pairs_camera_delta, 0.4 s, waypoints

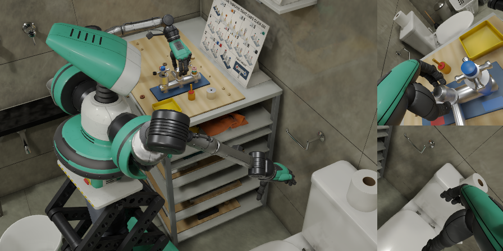R 272 203 1428, 3 74 67, 78 -44 45, 96, tips 15 -12 123, 21 106 124, 4 106 125, -13 107 122, -28 104 102. L -42 -241 1934, 2 74 67, -56 -55 62, 32, tips 15 -21 124, 24 -68 125, 6 -67 126, -11 -42 56, -22 -42 51. Base. Camera 2045, -4 -75 -67

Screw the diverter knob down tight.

R: position x=+0 y=+0 z=+0 rotation rx=-0.2 ry=+0.1 rz=-0.2 | L: position x=+0 y=-1 z=-1 rotation rx=-1.7 ry=-35.6 rz=-33.0 grip=-1 thumb thumb_x=+0 thumb_y=-1 thumb_z=+0 index index_x=+0 index_y=+0 index_z=+0 middle middle_x=+0 middle_y=+1 middle_z=-1 ring ring_x=+0 ring_y=+0 ring_z=+0 little little_x=+1 little_y=+1 little_z=+1 | base forward=+0 left=+0 turn_left=+0.0
